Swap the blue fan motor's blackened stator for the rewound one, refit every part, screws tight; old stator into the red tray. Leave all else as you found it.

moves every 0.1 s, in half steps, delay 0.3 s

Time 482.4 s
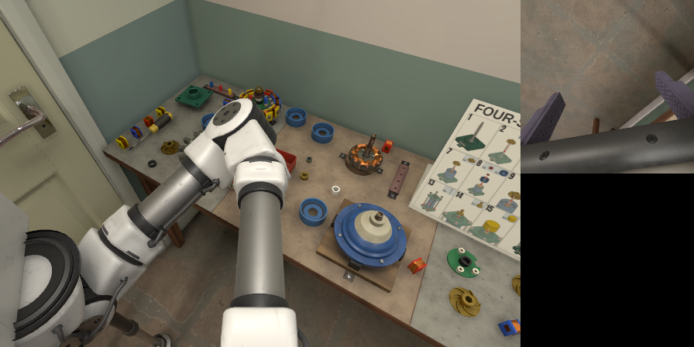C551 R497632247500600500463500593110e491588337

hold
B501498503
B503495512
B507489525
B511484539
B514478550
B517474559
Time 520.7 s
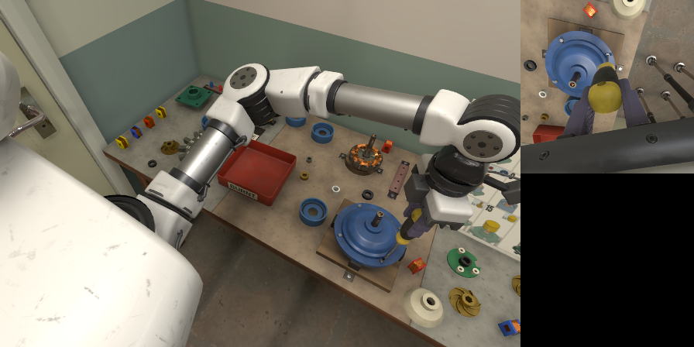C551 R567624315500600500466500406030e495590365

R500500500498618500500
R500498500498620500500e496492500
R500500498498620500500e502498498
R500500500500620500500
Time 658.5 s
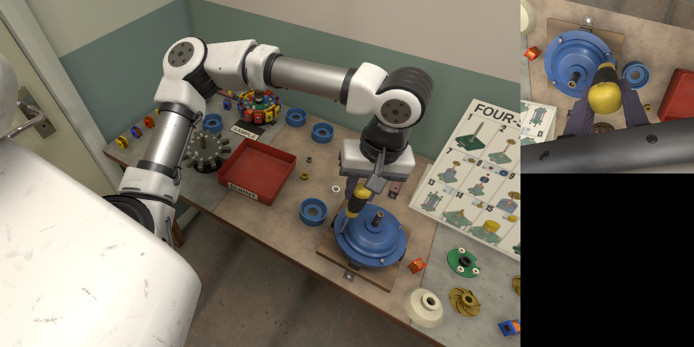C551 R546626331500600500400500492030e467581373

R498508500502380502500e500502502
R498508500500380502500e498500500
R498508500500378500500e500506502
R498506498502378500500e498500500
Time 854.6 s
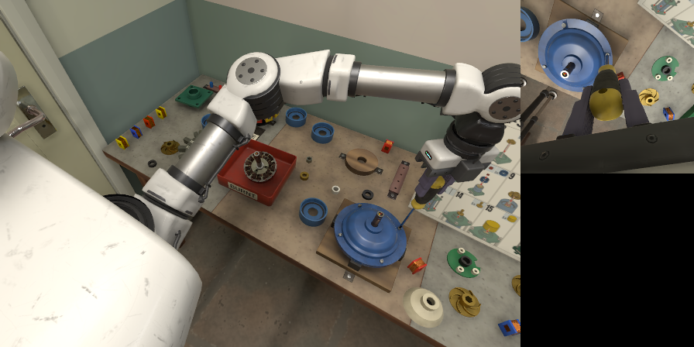C551 R583627335500600500599500512030e497582360

R498508504498622502500
R498510504498622500500e499516508
R498510504498622500500
R500510504498622502500
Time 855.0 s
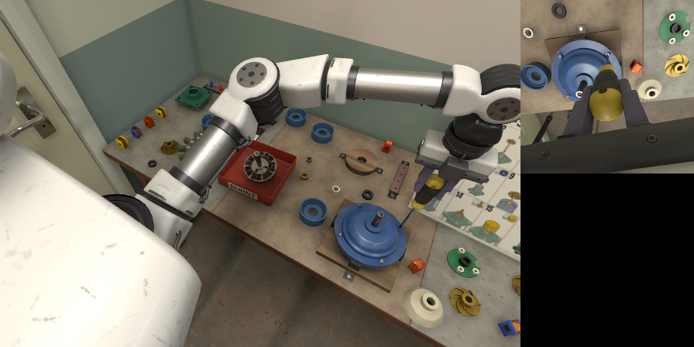C551 R583626335500600500578500437030e498586361

R502510504498622502500
R502510504498622502500
R502510504498620502500
R502510502498620502500
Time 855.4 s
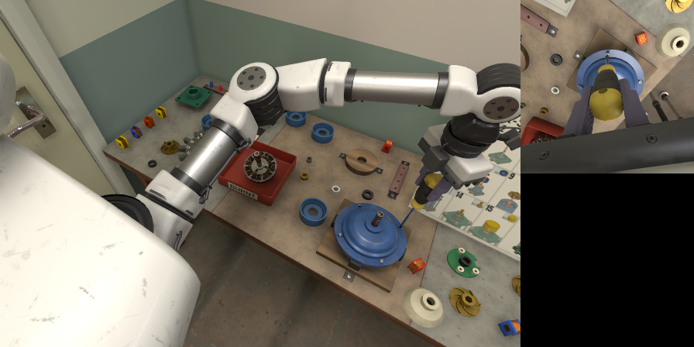C551 R583626335501600500503500400030e498589362

R504510502498622502500e504512500
R504510502498622502500e500498498
R504510500498622502500
R502510500500622500500
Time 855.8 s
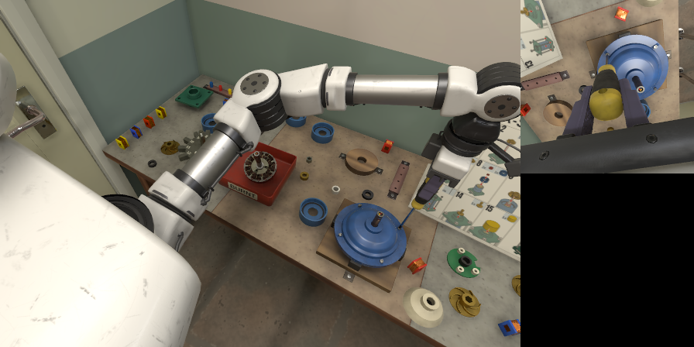C551 R583626336501600500427500431030e499591362

R502510498498622500500e504508500
R504510500498622502500e500496498
R504510498498622502500e502500498
R502510498498622500500
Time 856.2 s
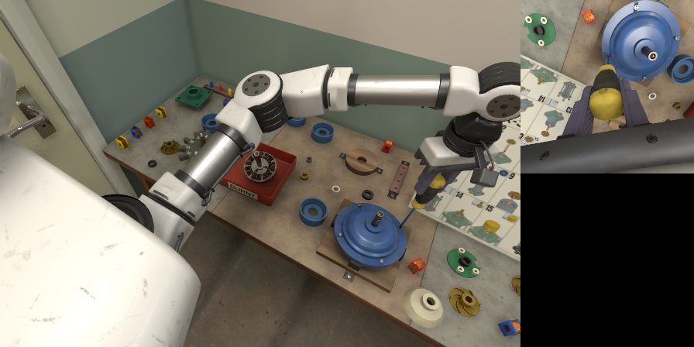C551 R584627336501600500402501521030e500592362

R500510498498622500500
R500510496498614500500
R500510498500574500500
R500510500500532502500
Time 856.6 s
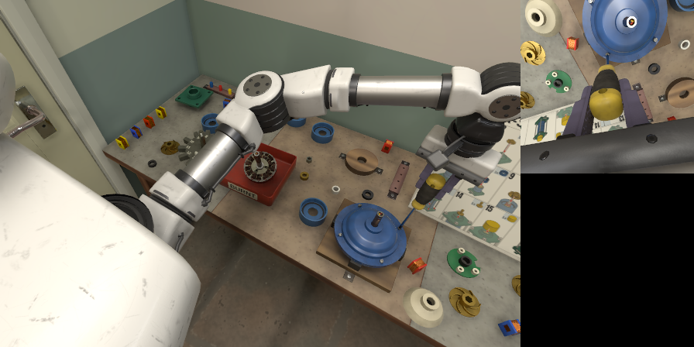C551 R584627335500600500443500582030e500592362

hold
hold
R500502500
R502494500500492500500
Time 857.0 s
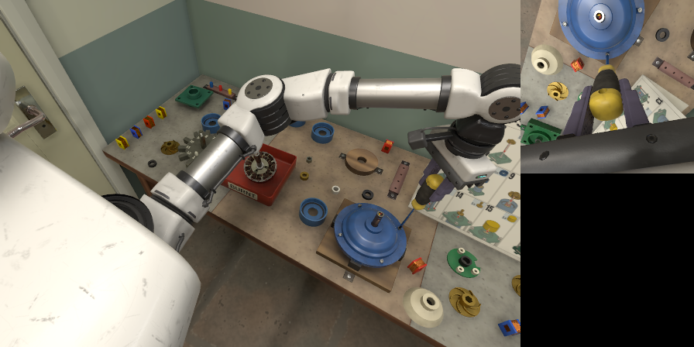C551 R584627335500600500483500599030e501593362

R500492502500454500500
R500492502500410500500
R500496504502386500500
R500498504502380500500
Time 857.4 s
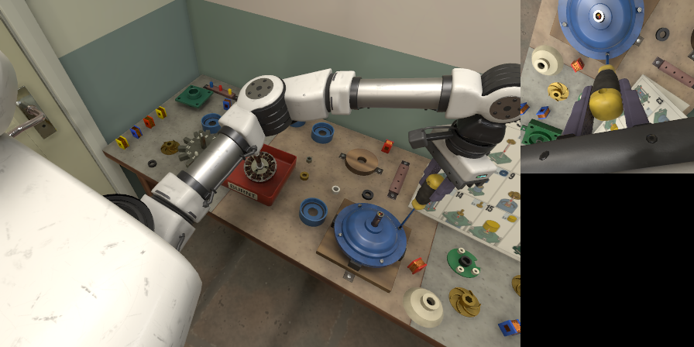C551 R584626335500600500477500597030e501592361

R498500504500380500500
R498500504500380500500
R496498502502382500500
R496498500502382500500
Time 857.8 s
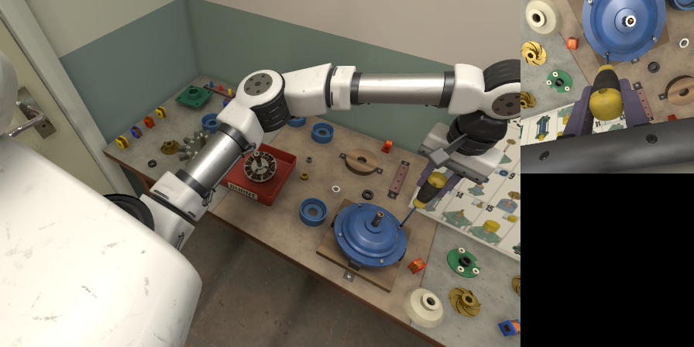C551 R584625336500600500414500552030e500589361

R496500500500380500500
R498500500500380500500
R498500500502380500500
R498498498502380500500
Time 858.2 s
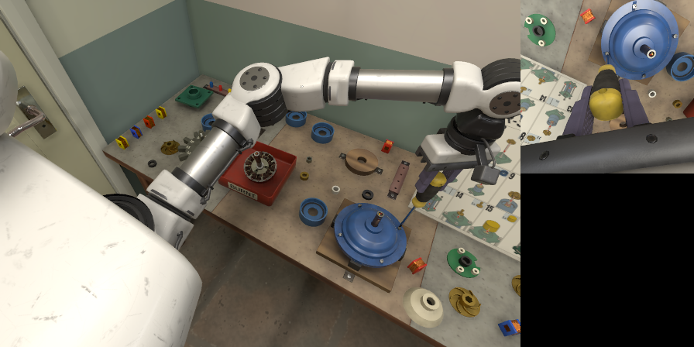C551 R583625336500600500409500459030e498585361

R496500498502380500500
R496500498502380500500e496492498
R498500498500382500500
R500500498500382500500e502504500
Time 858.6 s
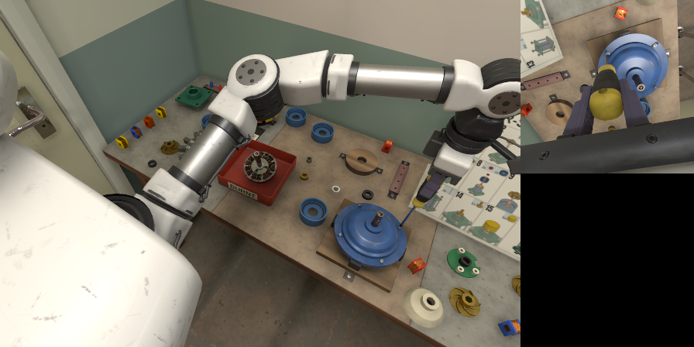C551 R583625336500600500471500404030e496581360

R500498496502380500500e504504500
R500500494502380500500
R502500496502380500500e502498498
R502500498500380500500e504502498
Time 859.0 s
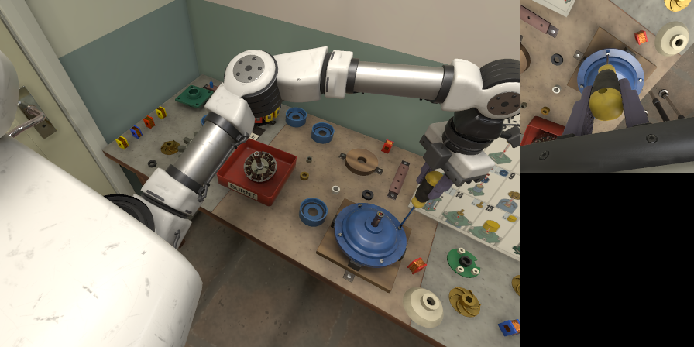C551 R583625335500600500553500415030e496581360

R502500498500380500500
R502502500502388500500e504506500
R502508498502428500500
R502516500500478500500
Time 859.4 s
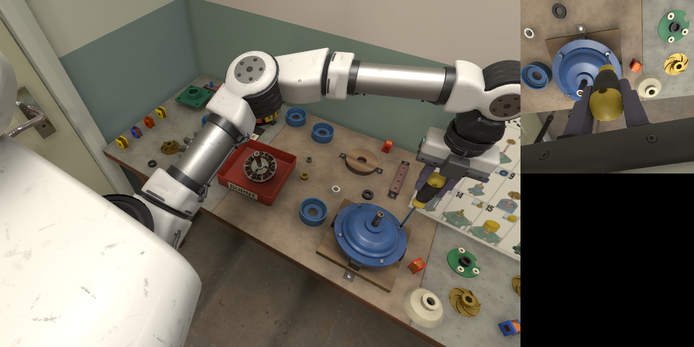C551 R583625335500600499597500474030e496580359

R498512500498538502500
R498508500498584500500
R498508502498606500500
R498508502498612502500
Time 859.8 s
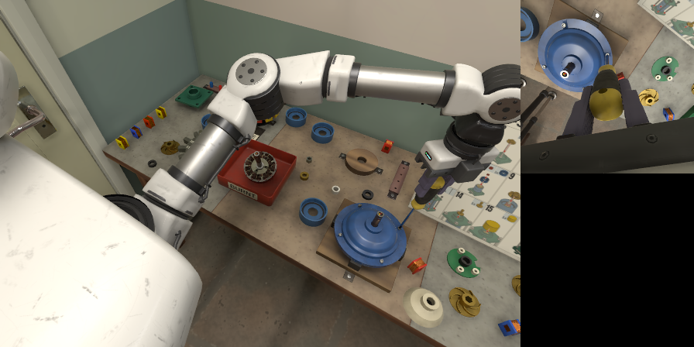C551 R583627335500600500599500513030e497582360

R498508504498612502500
R498508504498612502500
R498508504498612502500
R500508504498604502500
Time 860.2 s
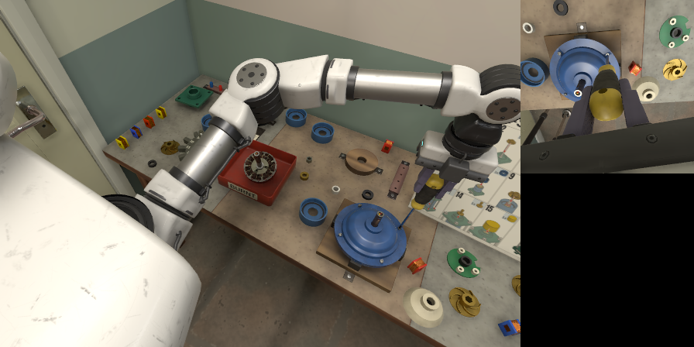C551 R583627335500600500582500443030e498586361

R500508502498568502500
hold
hold
R498508502500502502500
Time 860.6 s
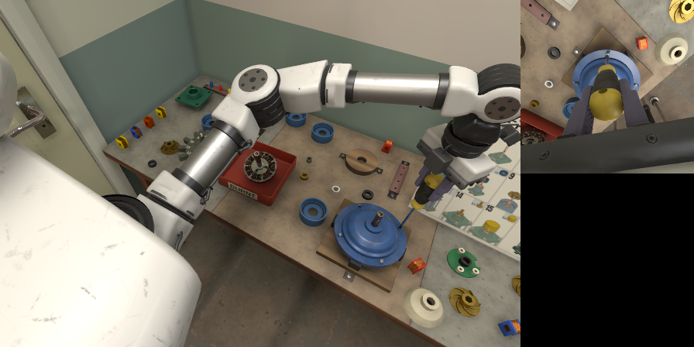C551 R583627335500600500523500403030e498589362

hold
R500500502
R500494500500494502500
R498492500500458502500
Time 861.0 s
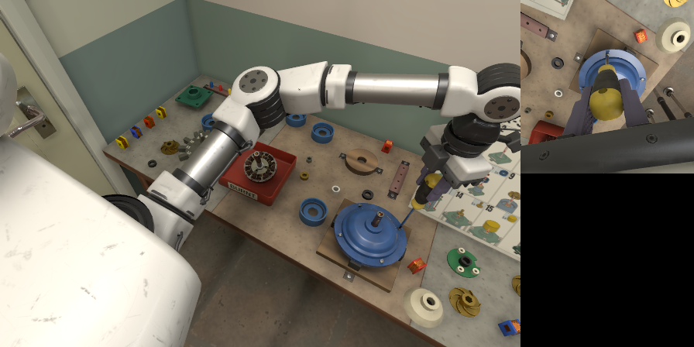C551 R583627335501600500518500402030e498589362

R498492498502418500500
R500496496502396500500
R502498496502392500500
R502500498502390500500
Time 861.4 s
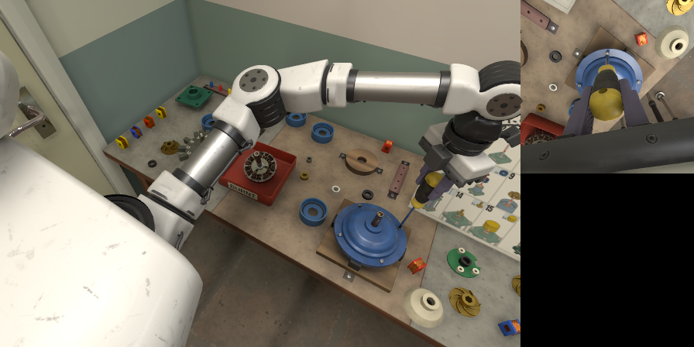C551 R582626335500600500553500415030e498587361

R502500498502390500500
R502500498500390500500
R502502498500398500500
R502508498500434500500
